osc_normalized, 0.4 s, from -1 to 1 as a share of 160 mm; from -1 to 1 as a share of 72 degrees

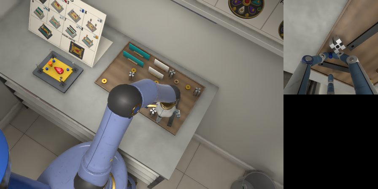R 489 -68 891, 1 0 -100, 100 2 1, 54, tips 0 -14 147, 12 6 147, -67 39 147. Base. Camera 38 -134 2079, 38 16 -91, 53 -84 7

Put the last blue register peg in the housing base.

[-0.006, 0.027, 0.277, 0.000, -0.002, 0.014, 0.30, 0.000, 0.000, 0.000, 0.000, 0.000, 0.000, 0.000, 0.000, 0.000, 0.000, 0.000, 0.000]
